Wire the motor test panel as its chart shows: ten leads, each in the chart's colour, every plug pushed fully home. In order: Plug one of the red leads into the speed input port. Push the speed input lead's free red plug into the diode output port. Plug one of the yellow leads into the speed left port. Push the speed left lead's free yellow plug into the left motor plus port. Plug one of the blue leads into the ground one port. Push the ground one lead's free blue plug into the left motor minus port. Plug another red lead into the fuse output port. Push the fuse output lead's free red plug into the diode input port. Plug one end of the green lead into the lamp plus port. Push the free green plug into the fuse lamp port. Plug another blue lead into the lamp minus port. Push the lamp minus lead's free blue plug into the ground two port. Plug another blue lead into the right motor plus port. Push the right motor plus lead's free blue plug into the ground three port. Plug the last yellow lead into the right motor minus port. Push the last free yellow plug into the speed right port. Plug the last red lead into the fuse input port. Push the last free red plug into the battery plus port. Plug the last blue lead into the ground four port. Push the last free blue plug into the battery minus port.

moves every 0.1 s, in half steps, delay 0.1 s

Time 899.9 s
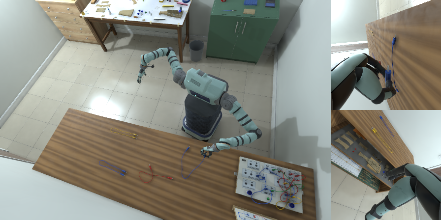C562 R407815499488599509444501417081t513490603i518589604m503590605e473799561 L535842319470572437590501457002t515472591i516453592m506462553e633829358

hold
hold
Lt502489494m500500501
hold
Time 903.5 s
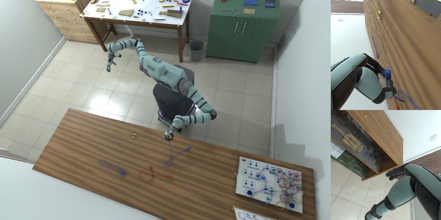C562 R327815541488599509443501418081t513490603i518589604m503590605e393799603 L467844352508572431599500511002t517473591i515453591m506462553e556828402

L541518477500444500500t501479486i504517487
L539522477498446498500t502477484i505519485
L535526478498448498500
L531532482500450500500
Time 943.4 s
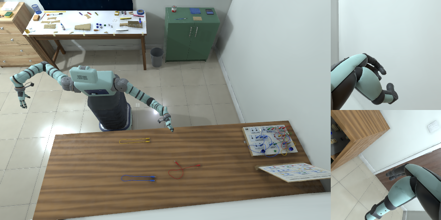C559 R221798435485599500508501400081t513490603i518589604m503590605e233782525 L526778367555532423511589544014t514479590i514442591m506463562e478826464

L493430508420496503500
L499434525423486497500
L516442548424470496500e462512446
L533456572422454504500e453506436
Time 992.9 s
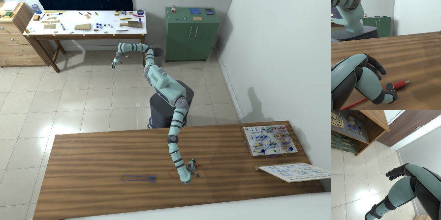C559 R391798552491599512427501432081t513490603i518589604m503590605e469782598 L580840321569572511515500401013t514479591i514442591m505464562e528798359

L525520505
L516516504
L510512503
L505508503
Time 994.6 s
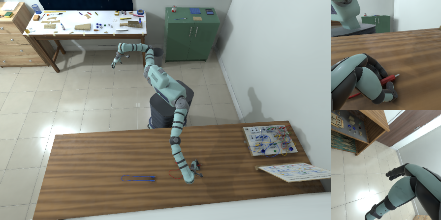C559 R391798553491599511427501432081t513490603i518589604m503590605e469782598 L586846322568572511516500401008t515477590i515449592m505464562e532803359

Li501505500
hold
L502500501i500505500
Lt500492497i501507495m500500499
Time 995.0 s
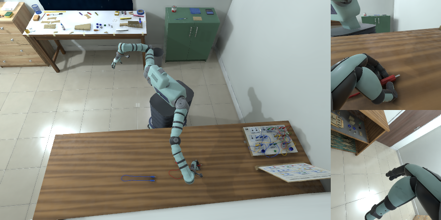C559 R391798552491599512427501432081t513490603i518589604m503590605e469782598 L586846321568572511516500401005t515477590i516454592m505464562e532803359

Lt501483493i503513490m500500497
Lt502477488i504517485
Lm500500497
Lt503477487i505520484
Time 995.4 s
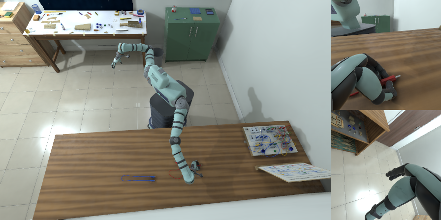C559 R391798552491599512427501432081t513490603i518589604m503590605e469782598 L586846321568572511516500401003t515475590i516456591m505463560e532803359

Lm500500497
hold
L502496501t502478486i505520482m500500498
L502478504m500500498
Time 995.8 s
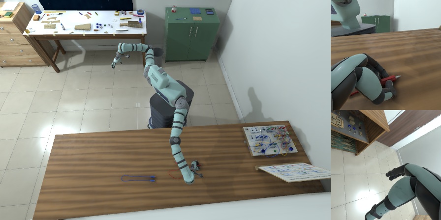C559 R391798552491599512427501432081t513490603i518589604m503590605e469782598 L586846321568572511516500401002t515474590i516455592m505463557e533803359

L502452504t502480488i505520483m500500498
L505418507t502485491i504517487m500500498
L506392513498500496500t502489494i503513491m500500498
L510382519494504494500t502487493i503514489m500500498
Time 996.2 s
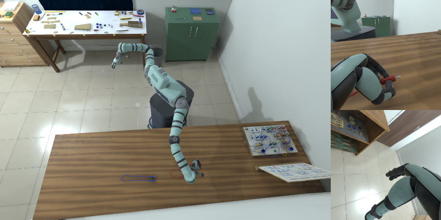C559 R391798552491599512427501432081t513490603i518589604m503590605e469782598 L586836322568573511516500401002t514473591i516455593m505463555e529796359

L513378526490508490500t502485491i504516487
L517378531487508486500t502483490i504518486m500499499
L521380535487508483500t503481488i505519483e457448524
L523380541489508480500t503479487i505521482
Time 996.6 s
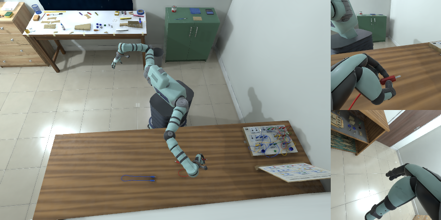C559 R391798552491599512427501432081t513490603i518589604m503590605e469782598 L589810326573569501510491401002t514473590i516455592m505462553e519782362

L524382543490508478500
L525386544492506477500
L527388545494504474500
L530388545495504472500
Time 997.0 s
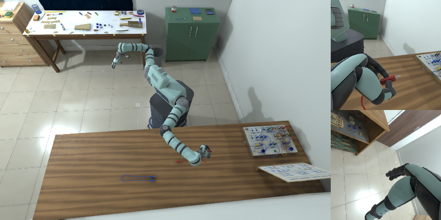C559 R391798552491599512427501432081t513490603i518589604m503590605e469782598 L594784335582557491502481402002t514473590i516455592m505462553e511773367

L529386546500502472500
L529386546503498471500
L528386544505496471500
L527386541509494473500
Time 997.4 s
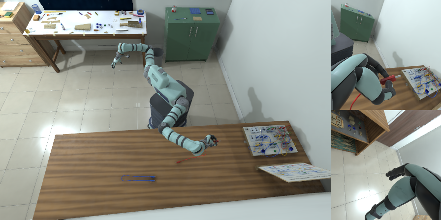C559 R391798552491599512427501432081t513490603i518589604m503590605e469782598 L600758345591539489497480402002t514473590i516455592m505462553e510768370

L526386538510492474500e524474495
L524384535514490476500e531468495
L523380532515488478500
L520378525514486480500
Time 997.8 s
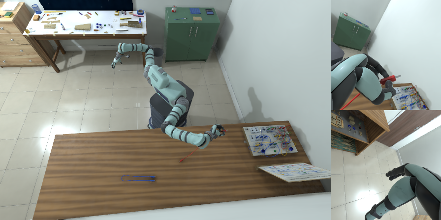C559 R391798552491599512427501432081t513490603i518589604m503590605e469782598 L606733354597523497499488401002t514473590i516455592m505462553e515761369

L516380521514488483500
L513392514512490486500
L508404509510492490500
L507428504
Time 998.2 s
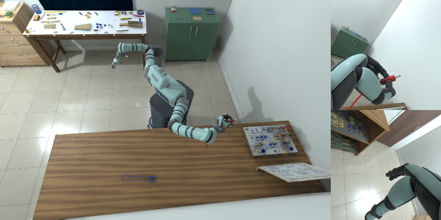C559 R391798552491599512427501432081t513490603i518589604m503590605e469782598 L609707359599512507508497400002t514473591i516455592m505462553e528751369

L504452500
L502474501
hold
Lt503481488i505520483
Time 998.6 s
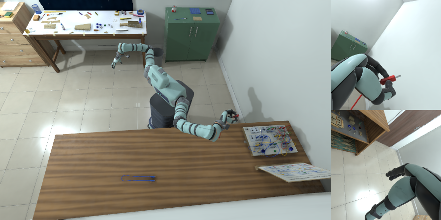C559 R391798552491599512427501432081t513490603i518589604m503590605e469782598 L610696360599510509509500400002t514473591i516455592m505462553e535745371

L503498499501500498500t502485491i504517487m500500499
Lt502489494i503513490
Lt502491495i503511492
hold
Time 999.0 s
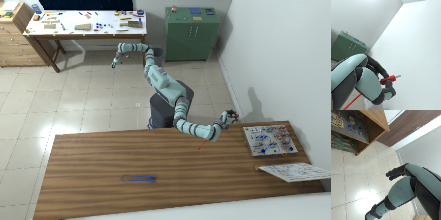C559 R391798552491599512427501432081t513490603i518589604m503590605e469782598 L610696360599509509509500400002t514473591i516455592m505462552e535745370

Lt501491495m500500501
hold
hold
hold
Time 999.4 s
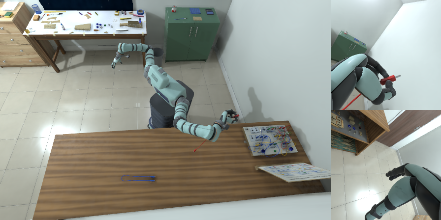C559 R391798552491599512427501432081t513490603i518589604m503590605e469782598 L610696360599509509509500400002t515474590i516455592m505462552e535745370

hold
hold
hold
hold
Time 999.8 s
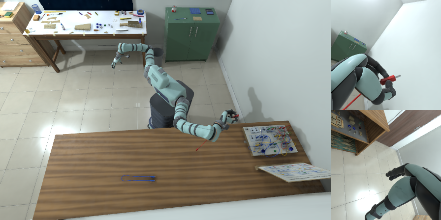C559 R391798552491599512427501432081t513490603i518589604m503590605e469782598 L610696360599509509509500400002t515474590i516455592m505462552e535745370

hold
hold
hold
hold
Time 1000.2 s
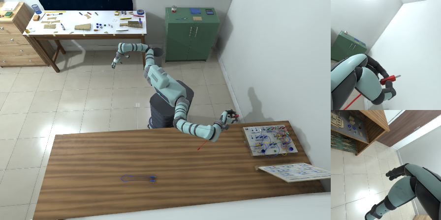C559 R391798552491599512427501432081t513490603i518589604m503590605e469782598 L610696360599509509509500400002t515474590i516455592m505462552e535745370

hold
hold
hold
hold
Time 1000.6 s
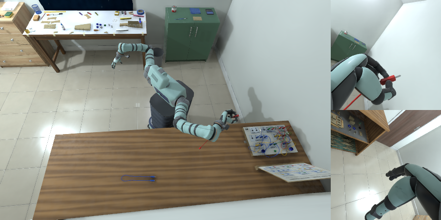C559 R391798552491599512427501432081t513490603i518589604m503590605e469782598 L610696360599509509509500400002t515474590i516455592m505462552e535745370

hold
hold
hold
hold
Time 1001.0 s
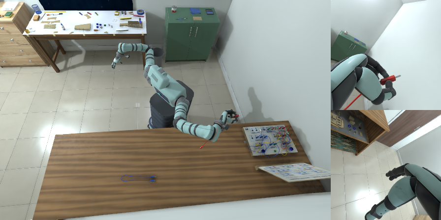C559 R391798552491599512427501432081t513490603i518589604m503590605e469782598 L610696360599509509509500400002t515474590i516455592m505462552e535745370

hold
hold
hold
hold
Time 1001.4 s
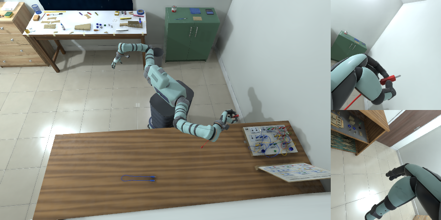C559 R391798552491599512427501432081t513490603i518589604m503590605e469782598 L610696360599509509509500400002t515474590i516455592m505462552e535745370

hold
hold
hold
hold
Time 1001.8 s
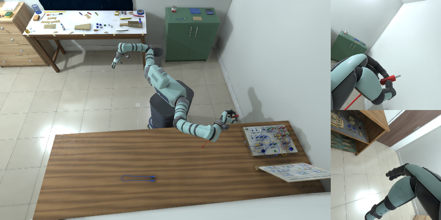C559 R391798552491599512427501432081t513490603i518589604m503590605e469782598 L610696360599509509509500400002t515474590i516455592m505462552e535745370

hold
hold
hold
hold
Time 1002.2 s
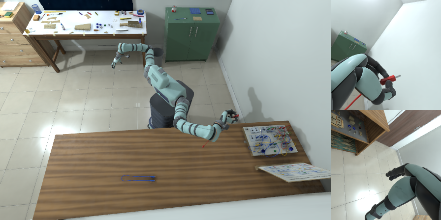C559 R391798552491599512427501432081t513490603i518589604m503590605e469782598 L610696360599509509509500400002t515474590i516455592m505462552e535745370

hold
hold
hold
hold
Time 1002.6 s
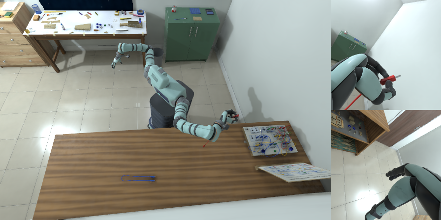C559 R391798552491599512427501432081t513490603i518589604m503590605e469782598 L610696360599509509509500400002t515474590i516455592m505462552e535745370

hold
hold
hold
hold
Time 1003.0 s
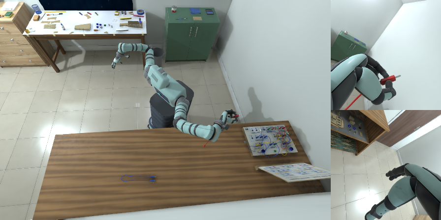C559 R391798552491599512427501432081t513490603i518589604m503590605e469782598 L610696360599509509509500400002t515474590i516455592m505462552e535745370

hold
hold
hold
hold
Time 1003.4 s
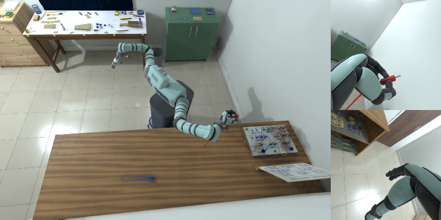C559 R391798552491599512427501432081t513490603i518589604m503590605e469782598 L610696360599509509509500400002t515474590i516455592m505462552e535745370

hold
hold
hold
hold
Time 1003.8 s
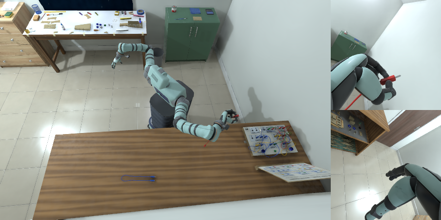C559 R391798552491599512427501432081t513490603i518589604m503590605e469782598 L610696360599509509509500400002t515474590i516455592m505462552e535745370

hold
hold
hold
hold
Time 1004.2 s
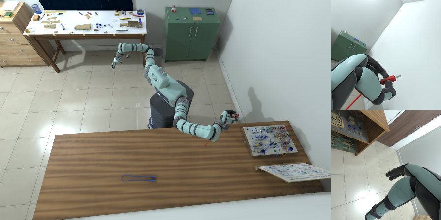C559 R391798552491599512427501432081t513490603i518589604m503590605e469782598 L610696360599509509509500400002t515474590i516455592m505462552e535745370

hold
hold
hold
hold
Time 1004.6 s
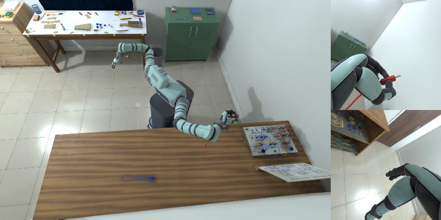C559 R391798552491599512427501432081t513490603i518589604m503590605e469782598 L610696360599509509509500400002t515474590i516455592m505462552e535745370

hold
L505512496497502501500
L511530488494506503500
L516544484483514506500t501490495i503512491
L518552480470520513500t501487494i503514490
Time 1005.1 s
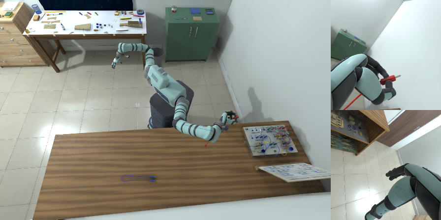C559 R391798552491599512427501432081t513490603i518589604m503590605e469782598 L611699358599510507507498400002t515474590i516455592m505462552e533746370

L520560477464522519500t502485492i504516487
L523566476462520522500t502483491i504518486
L524570474460516526500t503481489i505519484e492484514
L525572473459512527500t503479487i505521481e500482512
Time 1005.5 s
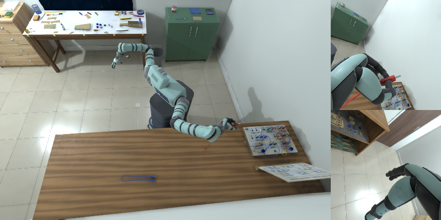C559 R391798552491599512427501432081t513490603i518589604m503590605e469782598 L615713352597521488494472404002t514474590i516455592m505462553e529746371

L526572471459506527500e509484508
L526572471460502530500
L526572471461498533500
L523570472463494532500
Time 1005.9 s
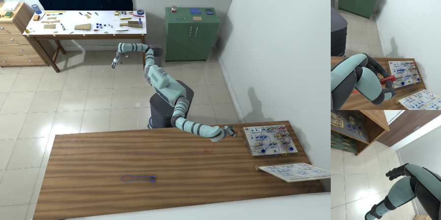C559 R391798552491599512427501432081t513490603i518589604m503590605e469782598 L620731345591534474498443418002t514473590i516455592m505462553e531742373

L523568472463490532500
L522564473466490531500
L518548480474492525500
L511532488481492517500
